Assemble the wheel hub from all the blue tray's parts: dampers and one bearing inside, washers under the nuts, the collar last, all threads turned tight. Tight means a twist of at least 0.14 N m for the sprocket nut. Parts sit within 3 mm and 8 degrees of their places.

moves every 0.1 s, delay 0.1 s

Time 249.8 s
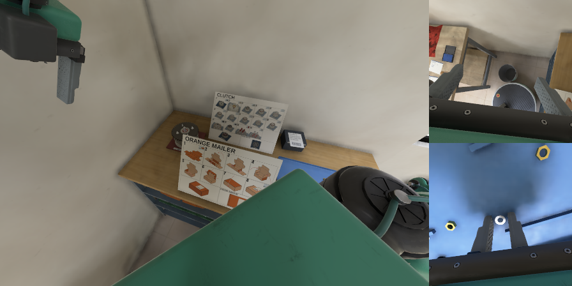C549 R687677303500600500548500588023e647564241 L435527288444580479525540588110e398473234 E470549

hold
hold
R499500499500500500487
hold
hold
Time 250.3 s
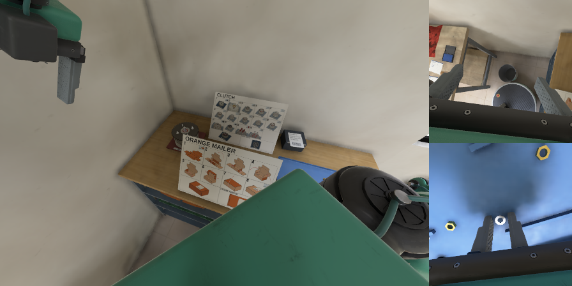C549 R687677303500600500548500588015e647564241 L435527288444580479525540588110e398473235 E470549

hold
R500498499500500500494
R500493499500500500504
R499481499
R498466499e498480490
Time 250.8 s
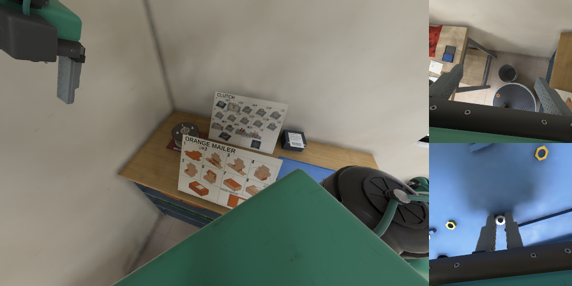C549 R686674303500600500548500588015e647561240 L435527288444580479525541588110e398473234 E470549

R494452503e497473489 Le501498502
R488444509e497467492
R479446519e497467497
R469454529e499473506
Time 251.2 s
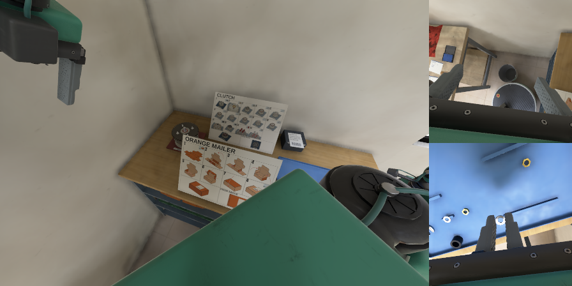C549 R682652307501600500548500588015e646548236 L435527288444580479525540588110e398473235 E470549

R460468537e502480516
R454482542e505490524
R452492544e506495529
R452497545e507501535
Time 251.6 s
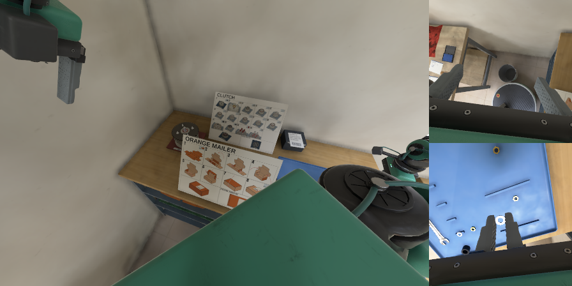C549 R663643324501600500548500588015e647542245 L435527288444580479525541588110e398473235 E470549

R451499544e506502537
R450499543e505503540
R448499540e504507540
R447498538e503510539
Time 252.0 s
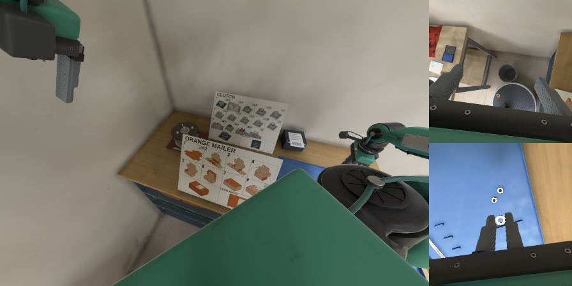C549 R645643341501600499548500588015e649542257 L435526288444580479525541588110e398473234 E470549

R445499536
R444499534
R442499531
R441499529e494513545
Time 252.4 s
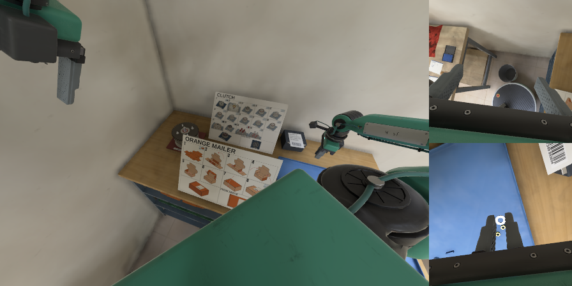C549 R621643356501600499548500588015e649546275 L435527287444580479525540588110e398473234 E470549

R439499526e492516545
R439499523e490516544
R438499521
R437499519
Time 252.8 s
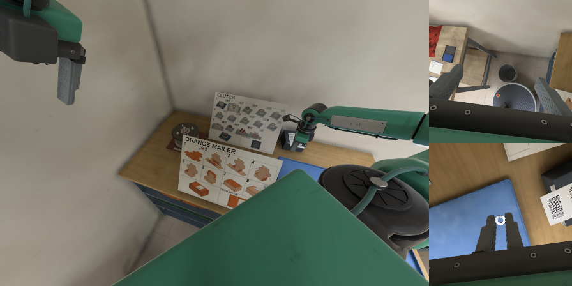C549 R595644367500600500548500588015e646552294 L435527287444580479525540588110e398473234 E470549

R436498516
R436499514501500501500
R436499513
R435499513
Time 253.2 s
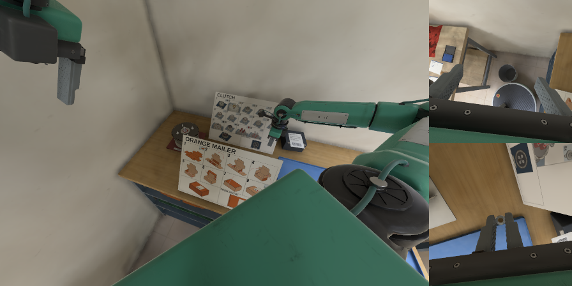C549 R565644375500600500548500588015e634559319 L435527287444580479525540588110e399473234 E470549

R435498513
R436499513
R436499513
R435499512e452510541
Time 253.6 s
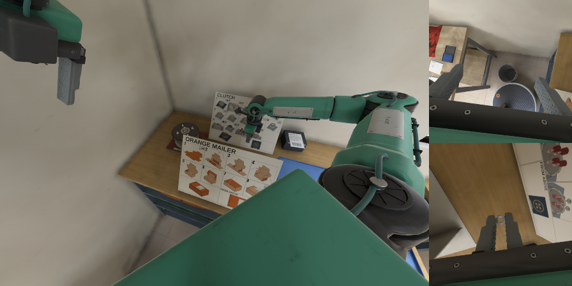C549 R540644380500600500548500588015e622564334 L435527287444580479525540588110e399473234 E470549

R436499512e447507539
R436498513
R436498513
R436499512
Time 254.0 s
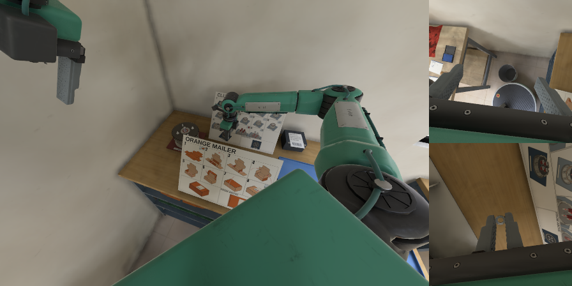C549 R513643386500600500548500588015e601568350 L435527287444580479525540588110e399472233 E470549

R436499513501500500500
R436499513
R436498513
R436498512
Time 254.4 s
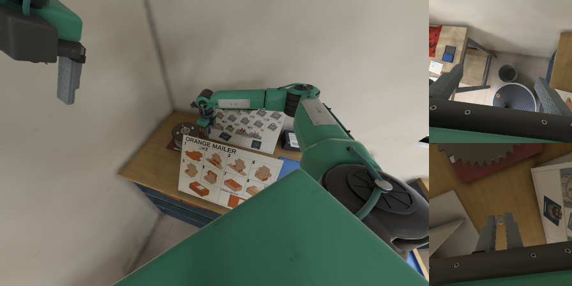C549 R486644392500600499548500588015e575571360 L435527287444580479525541588110e399472233 E470549

R439501512
R445506511
R460511507
R481515503
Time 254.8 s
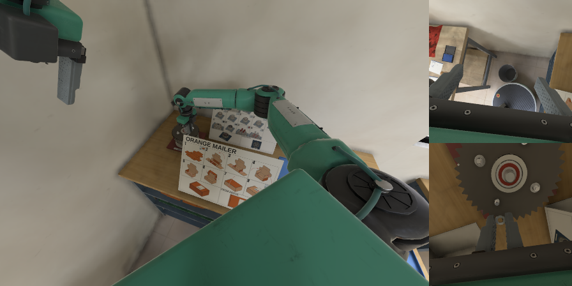C549 R461645397500600499548501588015e549574363 L436527287444580479525540588110e400472233 E470549

R497513500
R502506500
R502501499
hold
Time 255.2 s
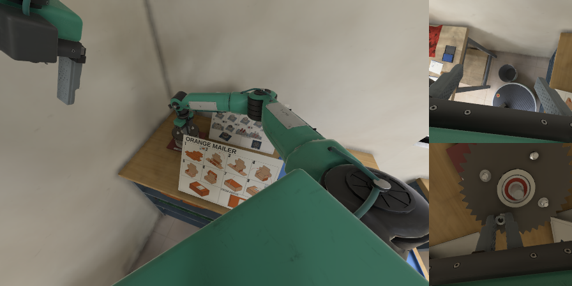C549 R458650398500600500548500588015e543577362 L436527287444580479525540588110e400472233 E470549

hold
hold
hold
hold
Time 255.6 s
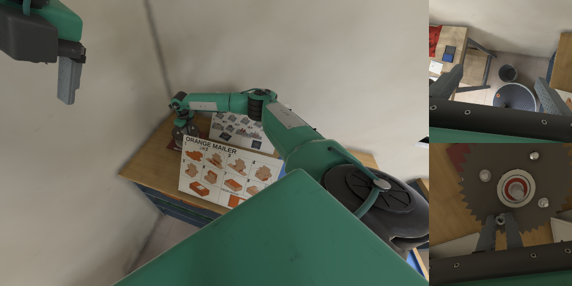C549 R458650398500600500548500588015e543577362 L436527287444580479525540588110e400472233 E470549

hold
R502499499
R504500499
R503501499
R501502499
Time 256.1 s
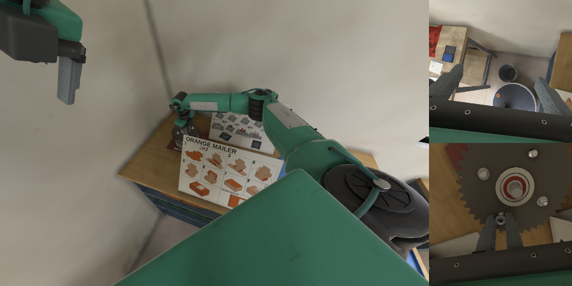C549 R459650398500600500548500588015e544577362 L436527287444580479525540588110e400472233 E470549

R500502499
R500503499
R501505499
R501508498
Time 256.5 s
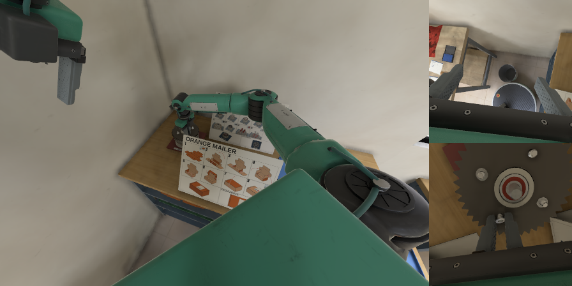C549 R459651398500600500548500588014e544578362 L436527287444580479525540588110e400472234 E470549

R501509498500500499504
hold
hold
hold
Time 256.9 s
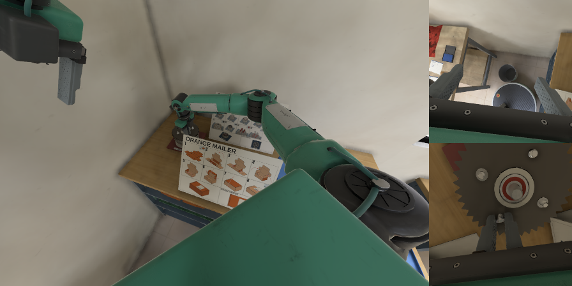C549 R459652399500600500548500588014e543578363 L435527287444580479525540588110e399473234 E470549

hold
R501501498
R501496498
R504494496
R508494494
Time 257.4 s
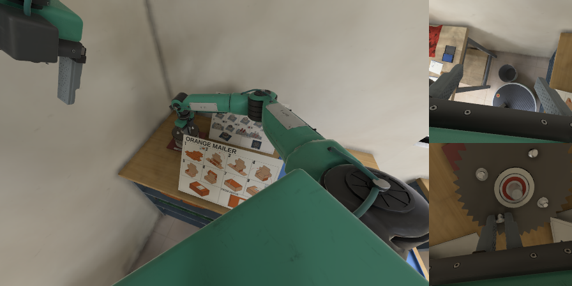C549 R459651398501600500548500588014e543577362 L435527287444580479525541588110e400472233 E470549

R511497492e510496501
R510500492
R507504496
R503507498
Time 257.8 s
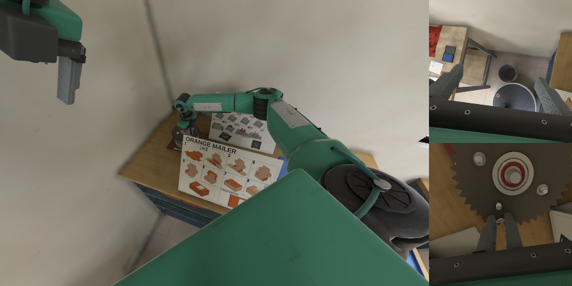C549 R463651396500600500548500588014e548576363 L436527287444580479525540588110e400472234 E470549

R500507499
R499505499
R500503498
R500505498
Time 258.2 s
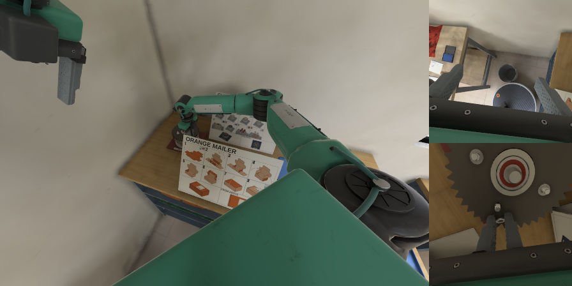C549 R463653396501600500548500588014e548577362 L436527287444580479525540588110e400472234 E470549

hold
hold
hold
hold
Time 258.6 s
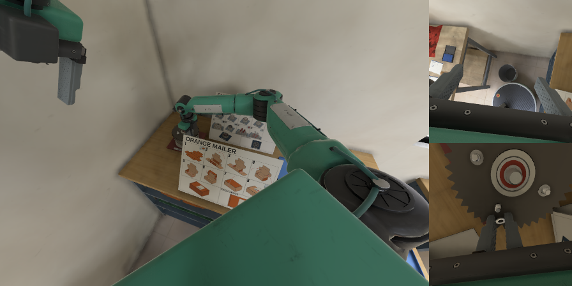C549 R463653396500600500548499588014e548577362 L435527287444580479525540588110e400472234 E470549

R500499499
hold
hold
L500499498
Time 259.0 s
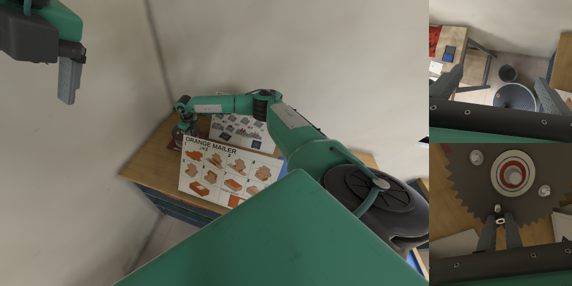C549 R463653396501600500548500588014e548577362 L436527287444580479525541588110e400472233 E470549

R500499499501500500510
R500501498500500500508
R501503498
hold
hold
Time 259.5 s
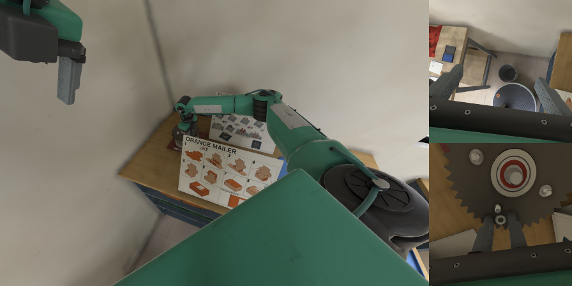C549 R463654396500600500548500588022e548578362 L435527287444580479525540588110e400472233 E470549

hold
R501500499500500500488
hold
R500500499
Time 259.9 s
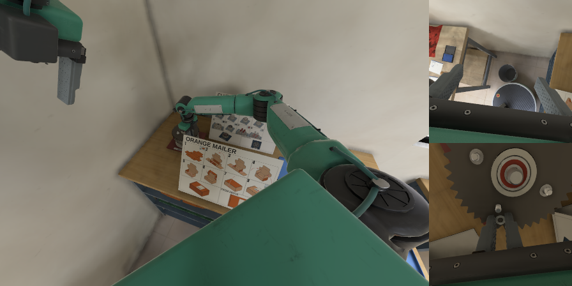C549 R464654396500600500548500588014e548578362 L435527287444580479525540588110e400472234 E470549

hold
R500499498501500500495
R500495498
R500491499
R498488500
